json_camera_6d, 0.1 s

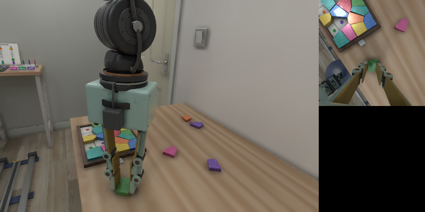R -85 178 418, -7 93 37, 98 14 -15, 33. Camera 356, 7 -93 -37
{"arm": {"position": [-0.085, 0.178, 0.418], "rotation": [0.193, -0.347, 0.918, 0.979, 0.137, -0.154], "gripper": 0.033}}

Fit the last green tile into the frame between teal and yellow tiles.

{"arm": {"position": [-0.084, 0.168, 0.414], "rotation": [0.210, -0.345, 0.915, 0.975, 0.143, -0.170], "gripper": 0.030}}
